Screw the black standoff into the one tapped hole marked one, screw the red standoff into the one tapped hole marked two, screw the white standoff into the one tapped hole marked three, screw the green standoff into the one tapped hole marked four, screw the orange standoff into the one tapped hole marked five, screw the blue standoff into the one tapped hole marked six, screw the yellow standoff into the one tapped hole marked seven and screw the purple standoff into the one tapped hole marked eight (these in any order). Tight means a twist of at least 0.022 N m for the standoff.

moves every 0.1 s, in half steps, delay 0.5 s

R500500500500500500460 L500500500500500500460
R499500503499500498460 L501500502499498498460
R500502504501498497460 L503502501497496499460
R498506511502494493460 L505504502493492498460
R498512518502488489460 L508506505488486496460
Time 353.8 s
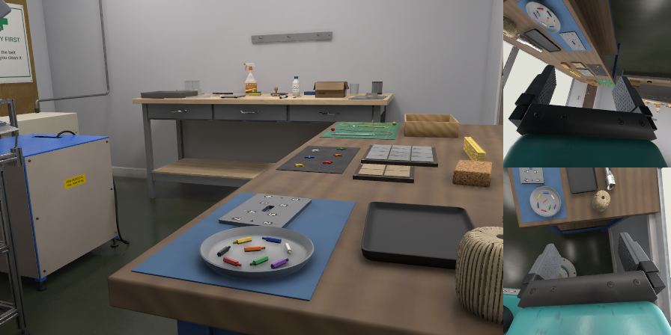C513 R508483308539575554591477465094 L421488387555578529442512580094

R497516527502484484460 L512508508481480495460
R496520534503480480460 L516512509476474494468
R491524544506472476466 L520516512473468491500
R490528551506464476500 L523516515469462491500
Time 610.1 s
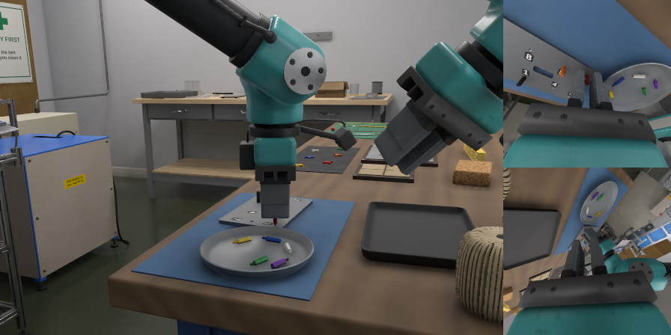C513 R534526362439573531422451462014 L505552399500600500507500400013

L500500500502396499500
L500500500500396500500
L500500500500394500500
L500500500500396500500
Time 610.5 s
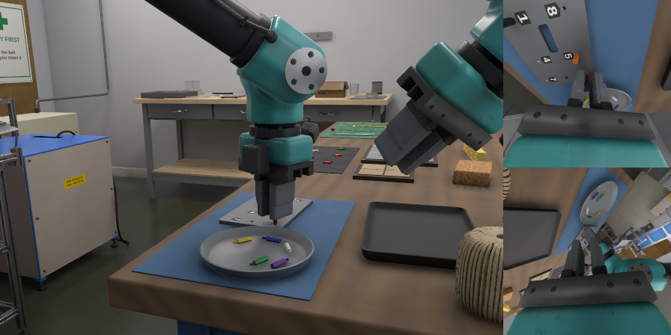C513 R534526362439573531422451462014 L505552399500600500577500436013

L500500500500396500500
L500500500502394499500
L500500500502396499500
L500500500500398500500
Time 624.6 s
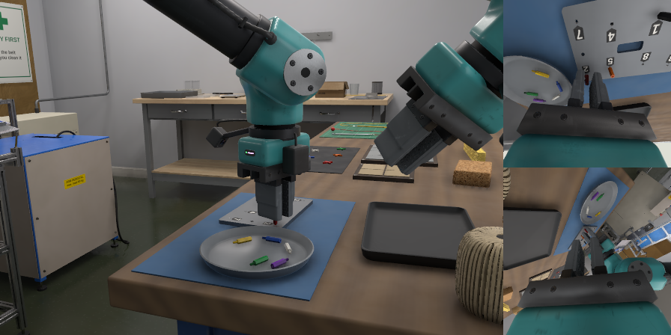C513 R534526362439573531422451462014 L505552399500600501562499578012

L500500500500560500497
L500500500500588500500
L500500500500602500500
L500500500500604500500
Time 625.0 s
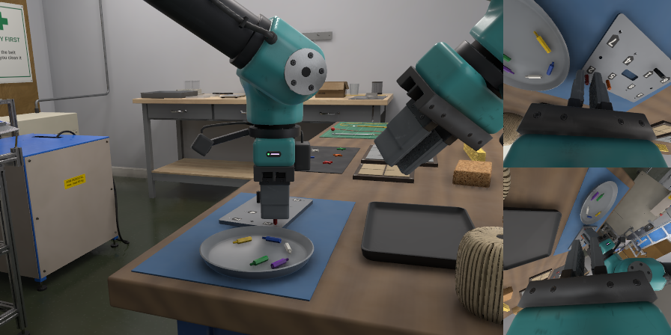C513 R534526362439573531422451462014 L505552399500600500503500600012

L500500500500604500500
L500500500500606500504
L500500500498606501500
L500500500498604501500
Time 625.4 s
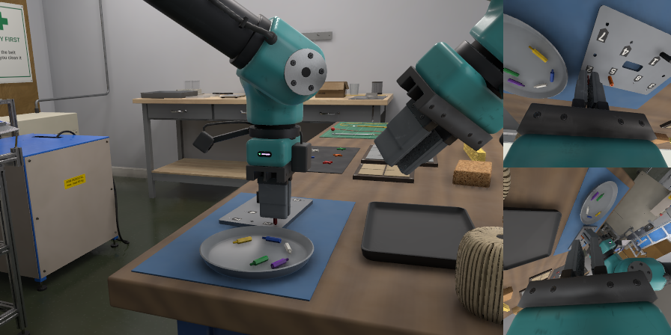C513 R534526362439573531422451462014 L505552399500600500540500592005

L500500500500606500500
L500500500500606500500
L500500500500606500500
L500500500500606500500
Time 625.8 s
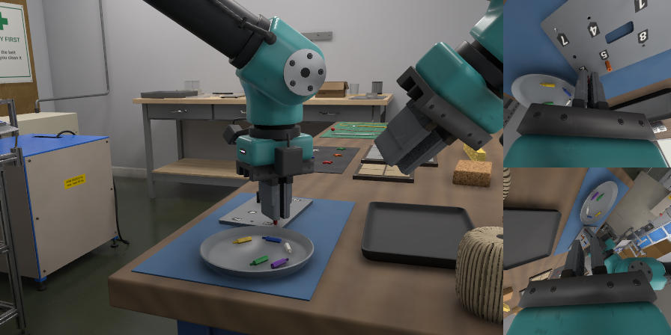C513 R534526362439573531422451462014 L505552399500600501594499535005

L500500500500604500500
L500500500500604500500
L500500500500604500500
L500500500500604500500
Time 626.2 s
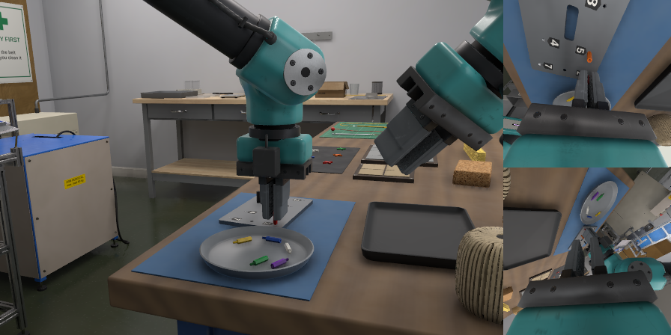C513 R534526362439573531422451462014 L505552399500600500591500458005

L500500500500606500500
L500500500500604500500
L500500500500606500500
L500500500500604500500
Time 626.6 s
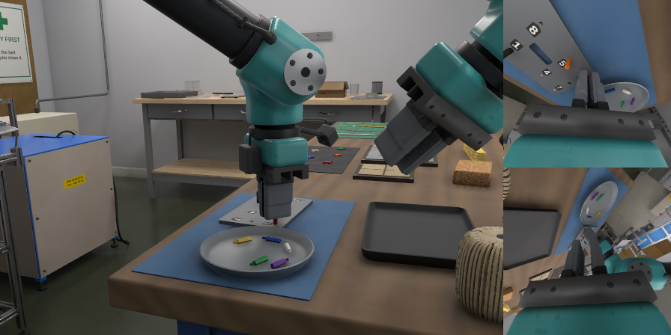C513 R534526362439573531422451462014 L505552399500600500542500409005

L500500500500606500500
L500500500500606500500
L500500500500604500500
L500500500500606500500
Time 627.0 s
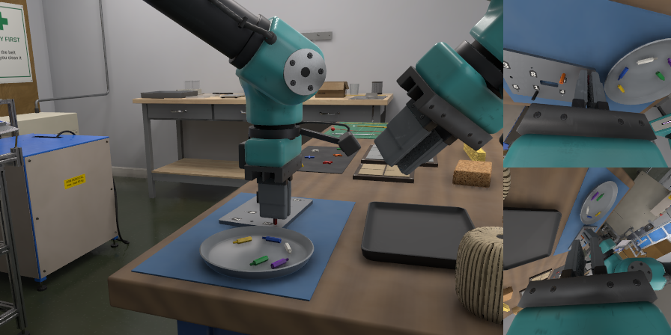C513 R534526362439573531422451462014 L505552399500600500465500406005

L500500500500604500500
L500500500500606500500
L500500500500606500500
L500500500500594500500
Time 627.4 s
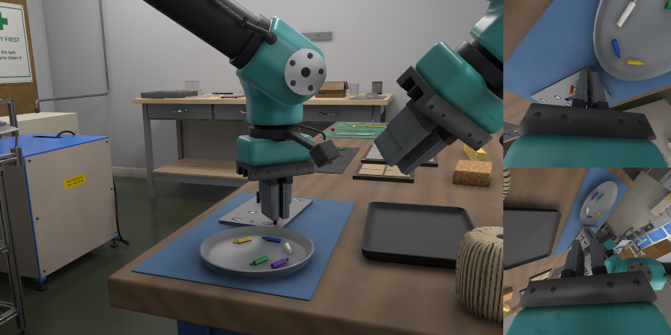C513 R534526362439573531422451462014 L505552399500600500405500469005

L500500500500568500500
L500500500500544500500
L500500500500520500500
hold
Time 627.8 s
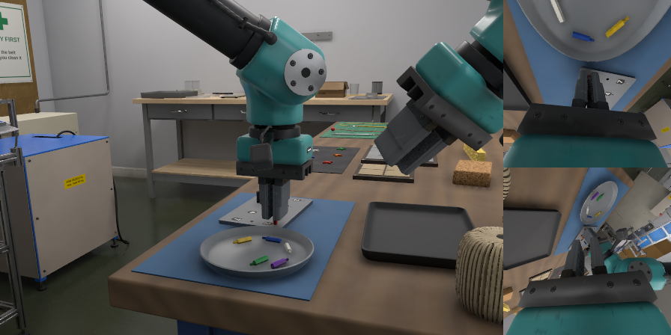C513 R534526362439573531422451462014 L505552399500600500411500546005

hold
L500500500500480500510
L500500500500458500508
L500500500500430500500
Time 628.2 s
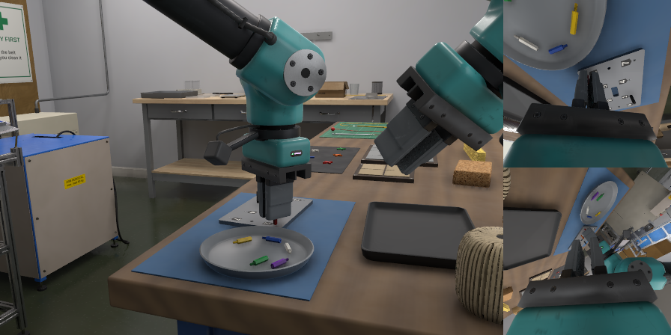C513 R534526362439573531422451462014 L505552399500600501449499586005

L500500500500408500500
L500500500500398500500
L500500500500394500500
L500500500500394500500
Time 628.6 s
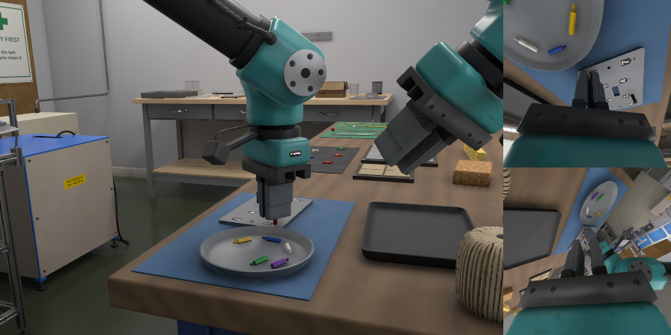C513 R534526362439573531422451462014 L505552399500600501445500584005

L500500500500394500500
L500500500500396500500
L500500500502396499500
L500500500502396499500
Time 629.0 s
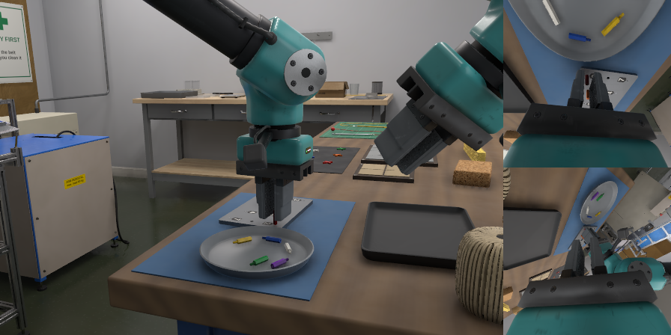C513 R534526362439573531422451462014 L505552399500600500406500535013

L500500500500394500500
L500500500500396500500
L500500500500396500500
L500500500500394500500
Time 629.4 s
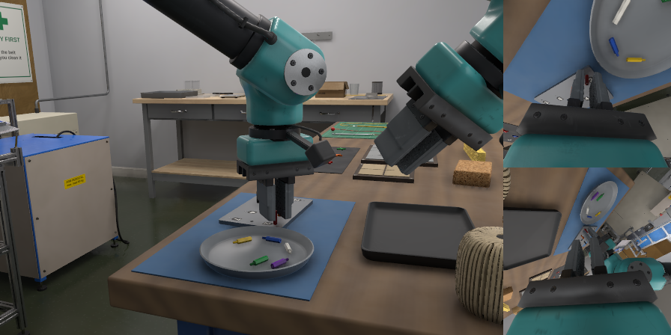C513 R534526362439573531422451462014 L505552399500600500410500457013

L500500500500394500500
L500500500500396500500
L500500500500394500500
L500500500500394500500
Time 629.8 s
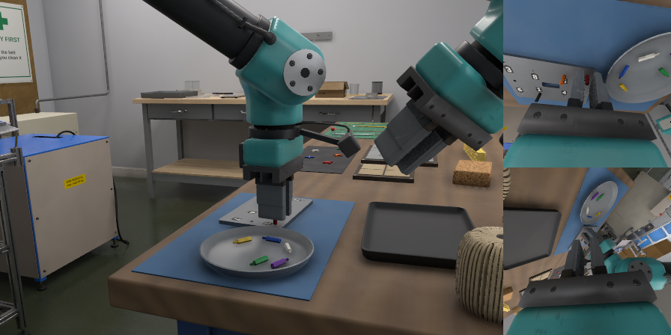C513 R534526362439573531422451462014 L505552399500600500458501409013

L500500500500396500500
L500500500500396500500
L500500500500396500500
L500500500500396500500
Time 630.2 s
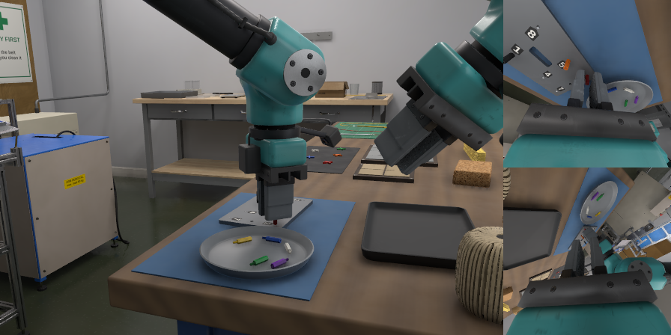C513 R534526362439573531422451462014 L505552399500600501536500407013

L500500500502396499500
L500500500502394499500
L500500500500396500500
L500500500500394500500
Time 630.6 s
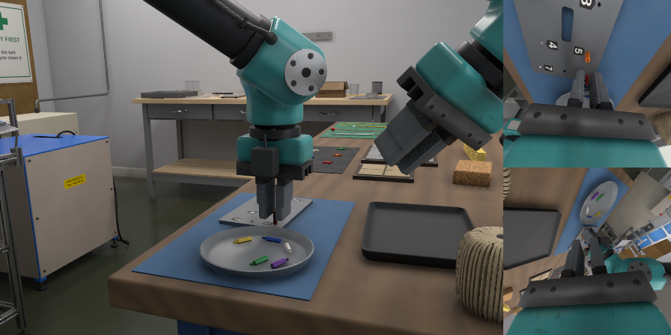C513 R534526362439573531422451462014 L505552399500600500596500471013

L500500500500396500500
L500500500500396500500
L500500500500414500500
L500500500502438499496
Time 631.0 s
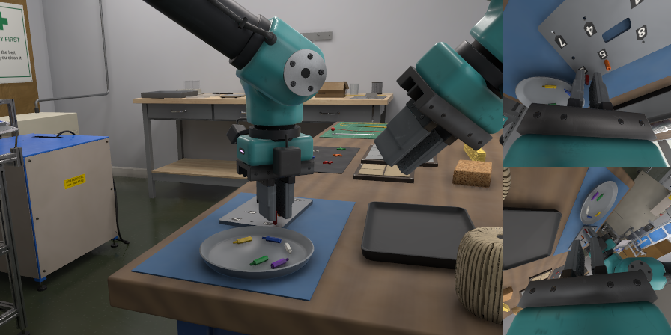C513 R534526362439573531422451462014 L505552399500600501592500538013

L500500500502478499500
L500500500500520500497
L500500500500558500500
L500500500500588500497
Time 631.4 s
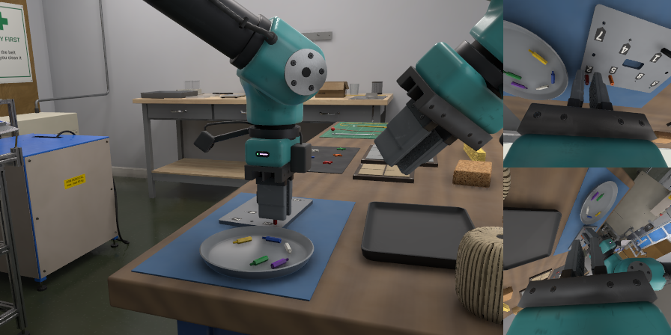C513 R534526362439573531422451462014 L505552399500600500536500593013

L500500500498602501500
L500500500498606501500
L500500500500606500504
L500500500500606500500
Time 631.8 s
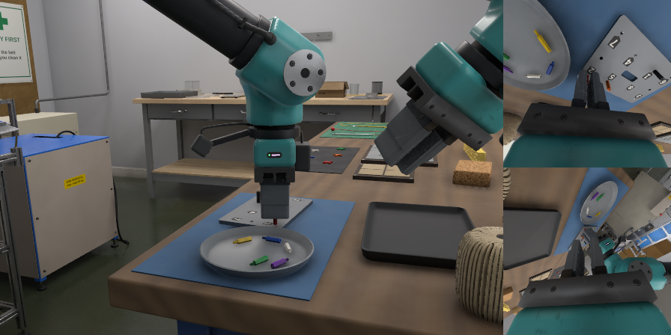C513 R534526362439573531422451462014 L505552399500600500509500600006

L500500500500606500500
L500500500500606500500
L500500500500604500500
L500500500500604500500
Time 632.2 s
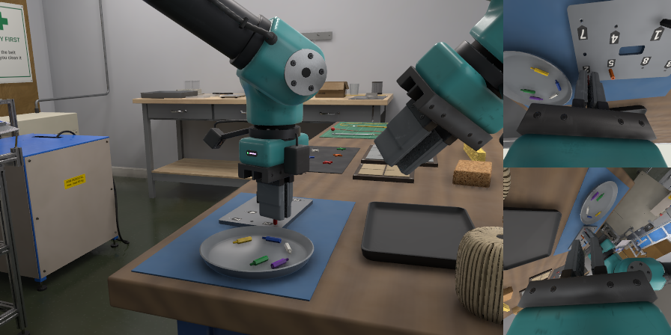C513 R534526362439573531422451462014 L505552399500600500565500576005

L500500500500606500500
L500500500501604502500
L500500500501606502500
L500500500498604501500
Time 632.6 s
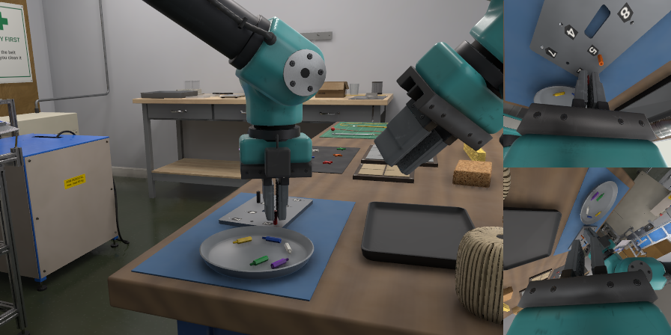C513 R534526362439573531422451462014 L505552399500600500600500496005

L500500500498604501500
L500500500500604500500
L500500500500606500500
L500500500500606500500
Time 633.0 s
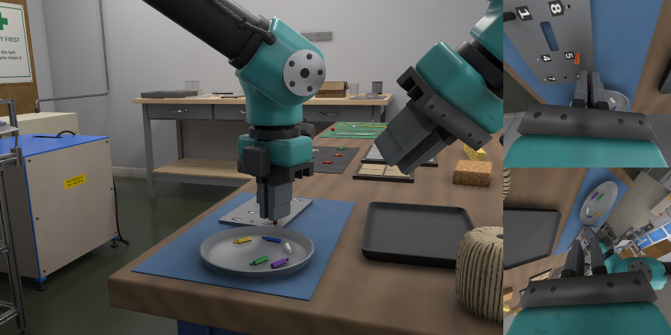C513 R534526362439573531422451462014 L505552399500600501567500426005

L500500500500606500500
L500500500500606500500
L500500500500604500500
L500500500500606500500
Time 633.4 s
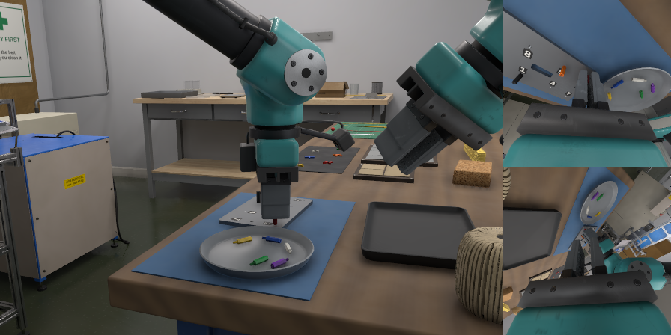C513 R534526362439573531422451462014 L505552399500600500505500400005

L500500500500606500500
L500500500500604500500
L500500500500606500500
L500500500500604500500
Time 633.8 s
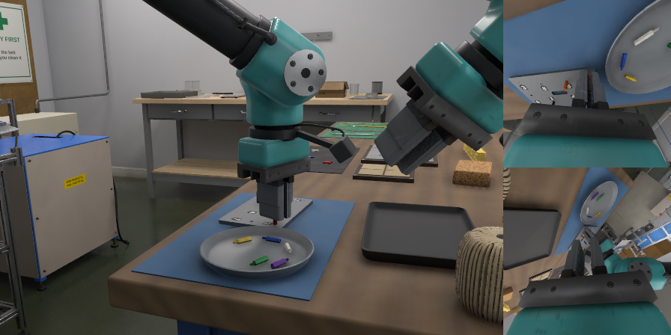C513 R534526362439573531422451462014 L505552399500600500424500435005

L500500500498606501500
L500500500498594501500
L500500500500570500500
L500500500500546500500
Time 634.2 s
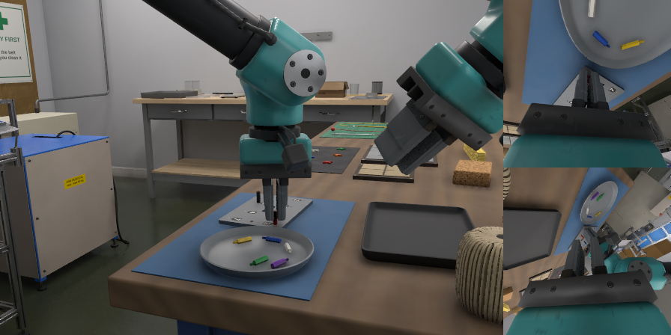C513 R534526362439573531422451462014 L505552399500600501400500509005

L500500500500520500500
hold
hold
L500500500500480500510
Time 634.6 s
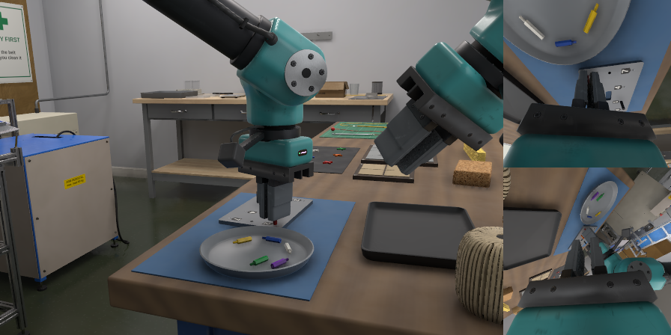C513 R534526362439573531422451462014 L505552399500600500428500570005

L500500500500456500507
L500500500500428500500
L500500500500408500500
L500500500500400500500
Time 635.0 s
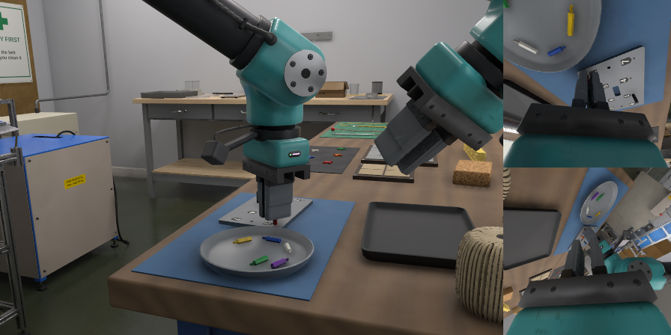C513 R534526362439573531422451462014 L505552399500600500451500587005

L500500500502396499500
L500500500502394499500
L500500500500394500500
L500500500500396500500
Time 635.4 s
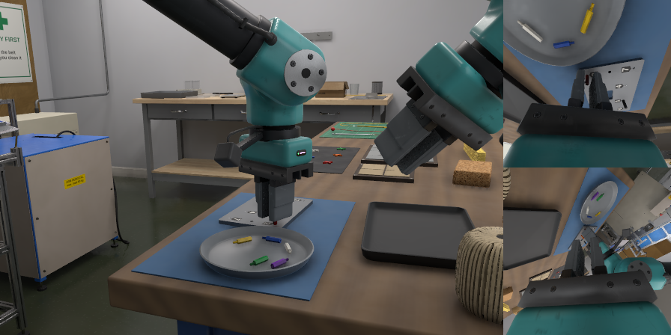C513 R534526362439573531422451462014 L505552399500600500432500573012

L500500500500396500500
L502500499500396500500
L500500500500394500500
L500500500500394500500
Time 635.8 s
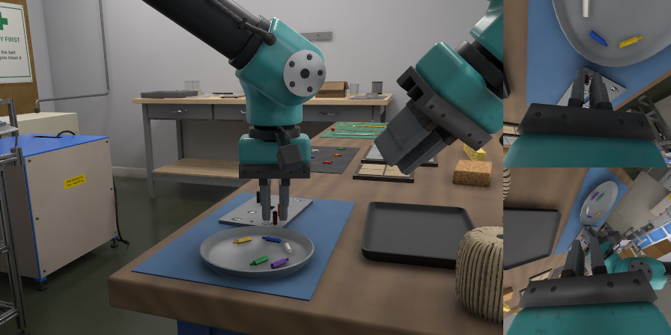C513 R534526362439573531422451462014 L505552399500600501400500495012

L500498500500394500500
L500500500500396500500
L500500500500396500500
L500500500500394500500
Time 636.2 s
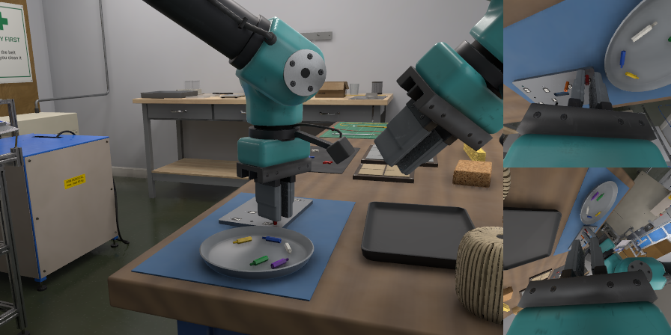C513 R534526362439573531422451462014 L505552399500600500426500432012

L500500500500396500500
L500500500500396500500
L500500500500394500500
L500500500500396500500
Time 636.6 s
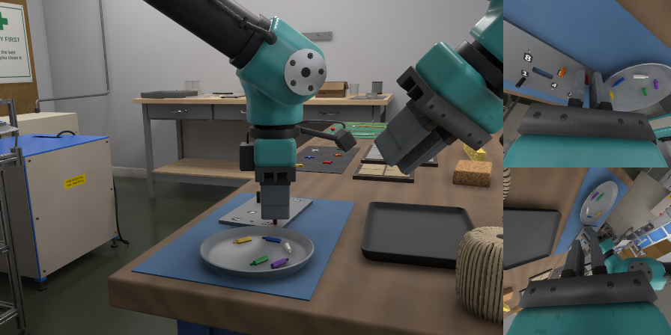C513 R534526362439573531422451462014 L505552399500600500497500400012

L500500500500396500500
L500500500500394500500
L500500500500394500500
L500500500500396500500
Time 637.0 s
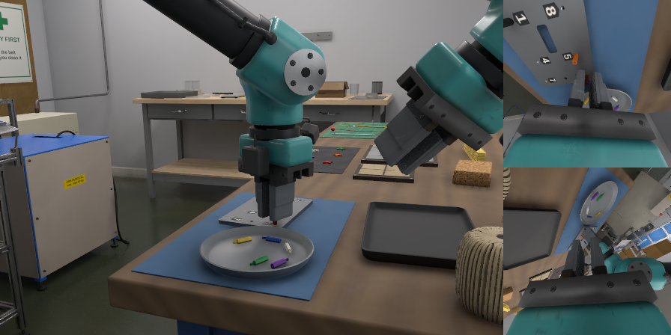C513 R534526362439573531422451462014 L505552399500600500570500428012

L500500500501394502500
L500500500501394502500
L500500500502394499500
L500500500502396499500
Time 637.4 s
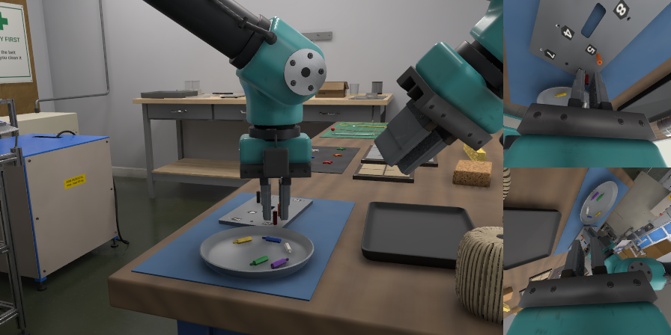C513 R534526362439573531422451462014 L505552399500600500599500510012

L500500500500412500500
L500500500500440500496
L500500500500478500500
L500500500500520500497
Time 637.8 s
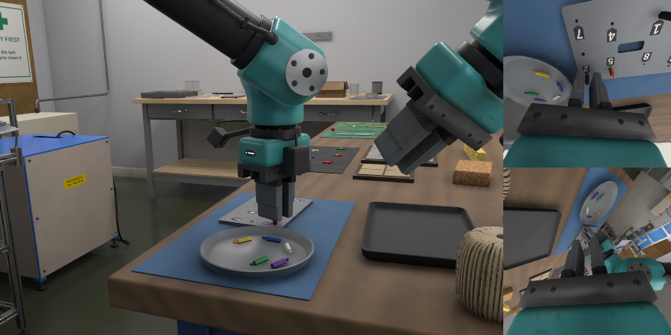C513 R534526362439573531422451462014 L505552399500600500562500578012

L500500500500558500500
L500500500500588500500
L500500500500602500500
L500500500500604500497
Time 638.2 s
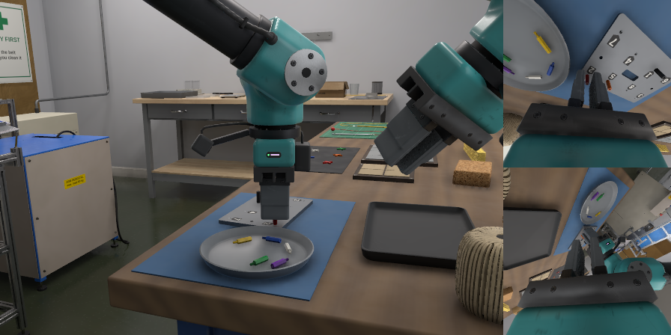C513 R534526362439573531422451462014 L505552399500600500503500600009

L500500500500606500500
L500500500500604500500
L500500500498606501504
L500500500498606501500
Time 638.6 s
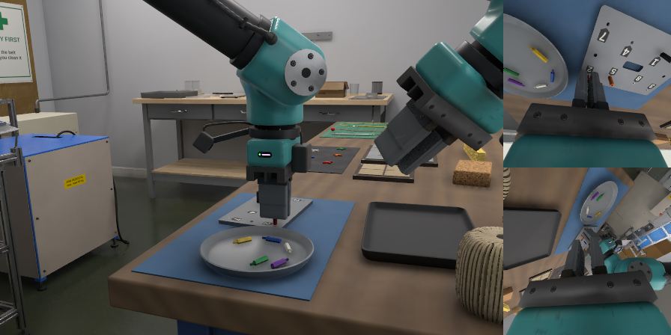C513 R534526362439573531422451462014 L505552399500600500540500592005

L500500500500606500500
L500500500500604500500
L500500500500606500500
L500500500500604500500
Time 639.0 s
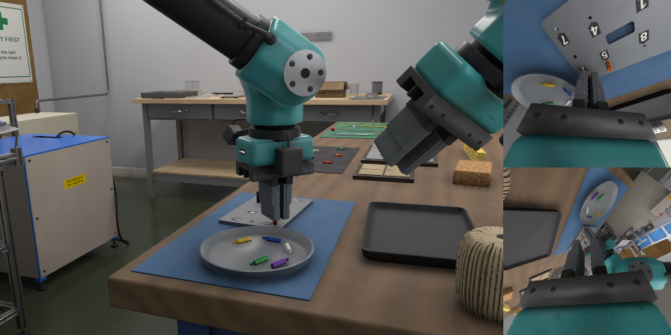C513 R534526362439573531422451462014 L505552399500600501593500536004

L500500500500606500500
L500500500498604501500
L502500499498604501500
L502500499500604500500
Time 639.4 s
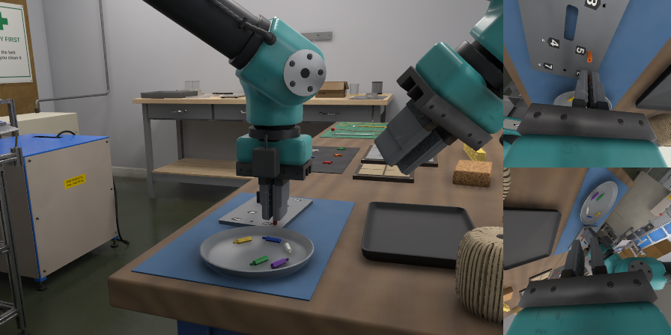C513 R534526362439573531422451462014 L505552399500600500590500457004

L500500500500606500500
L500500500500606500500
L500500500500604500500
L500500500500606500500
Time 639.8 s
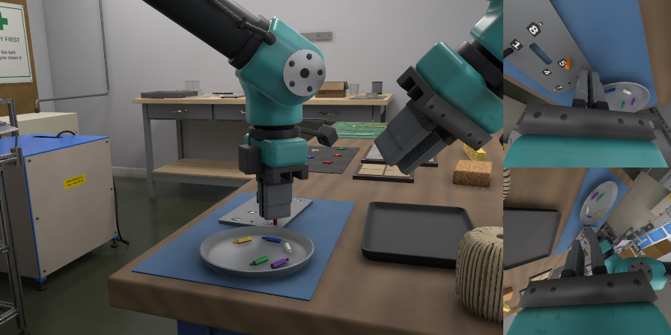C513 R534526362439573531422451462014 L505552399500600500533500406004

L500500500500606500500
L500500500500606500500
L500500500500604500500
L500500500500604500500
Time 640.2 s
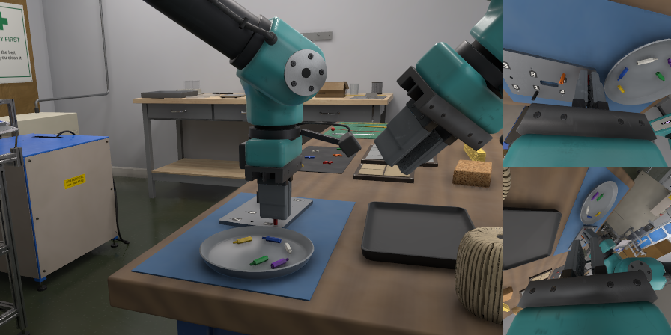C513 R534526362439573531422451462014 L505552399500600500456500410004

L500500500500604500500
L500500500498604501500
L500500500498604501500
L500500500500594500500
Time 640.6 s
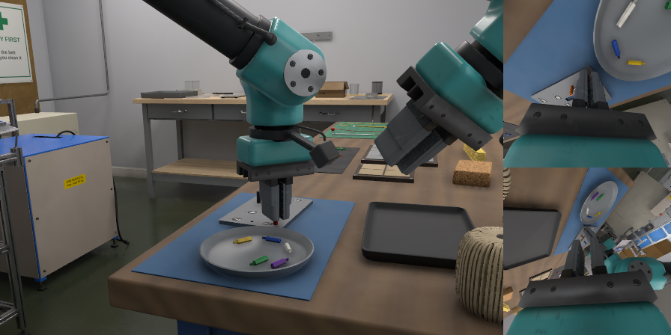C513 R534526362439573531422451462014 L505552399500600501405500469004

L498500501500570500500
L498500501500544500500
L500500500500518500500
hold
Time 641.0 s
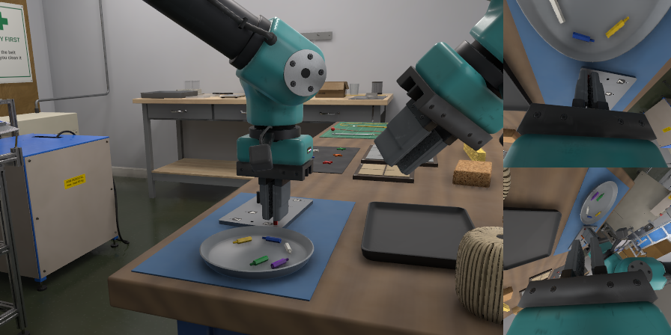C513 R534526362439573531422451462014 L505552399500600500412500547004

hold
L500500500500482500510
L500500500500462500508
L500500500502432499500
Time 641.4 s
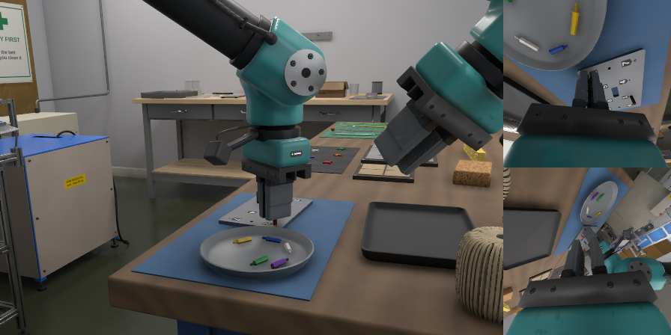C513 R534526362439573531422451462014 L505552399500600500449500586004

L500500500502408499500
L500500500500398500500
L500500500500396500500
L500500500500394500500
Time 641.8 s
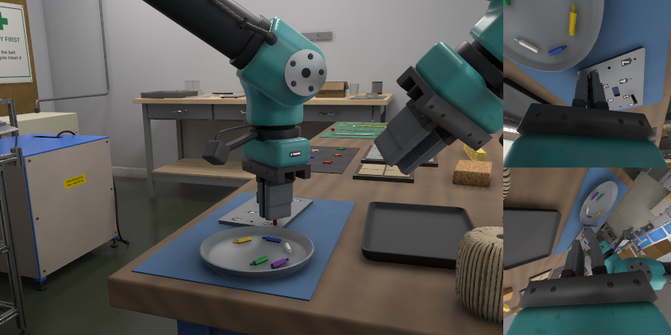C513 R534526362439573531422451462014 L505552399500600500449500586005

L500500500500396500500
L501500502500396500500
L500500500500396500500
L500500500500396500500
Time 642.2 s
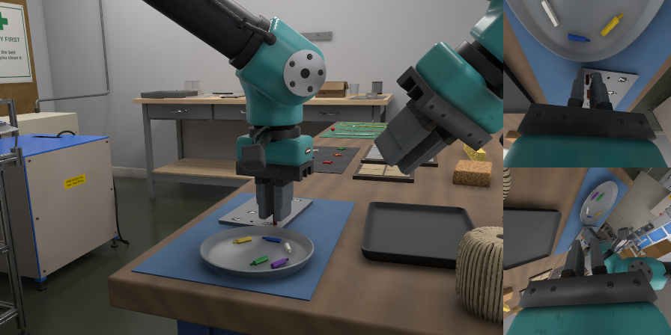C513 R534526362439573531422451462014 L505552399500600500407500536012

L500500500500394500500
L500500500500396500500
L500500500500396500500
L500500500500396500500
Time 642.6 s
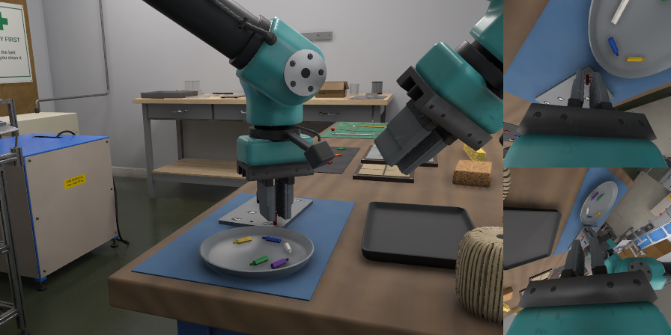C513 R534526362439573531422451462014 L505552399500600500405500467012

L500500500501396502500
L500500500501396502500
L500500500500396500500
L500500500502394499500
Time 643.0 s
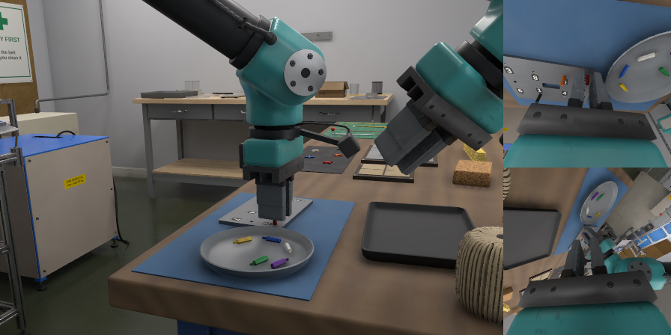C513 R534526362439573531422451462014 L505552399500600500467500406012

L500500500502396499500
L500500500500394500500
L500500500500396500500
L500500500500394500500
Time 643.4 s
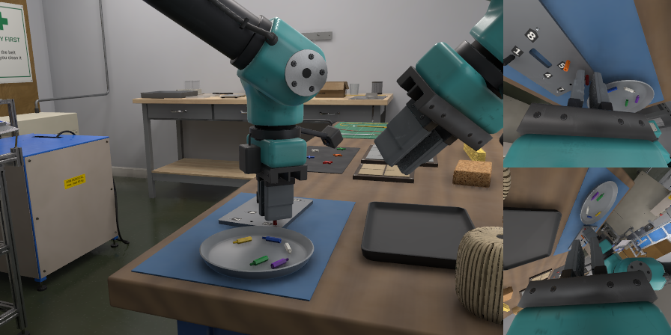C513 R534526362439573531422451462014 L505552399500600500534500406012

L500500500500394500500
L500500500502396499500
L500500500502396499500
L500500500500398500500
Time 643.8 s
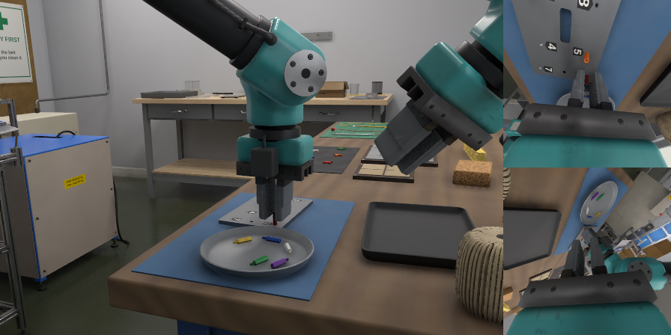C513 R534526362439573531422451462014 L505552399500600500595500468012

L500500500500416500500
L500500500500442500500
L500500500500470500500
L500500500500490500500
